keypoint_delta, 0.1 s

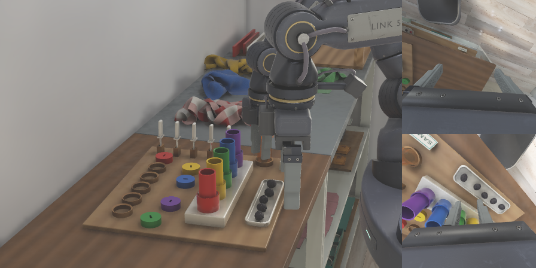R 126 632 1449, -3 100 -2, 46 0 -89, 33. L 119 433 880, 0 100 0, -7 0 -100, 110. Base. Camera 758, -1 37 93, 100 2 0

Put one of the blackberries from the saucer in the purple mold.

R523537521504501503506501504 L500500500500500500500500500 B500500500
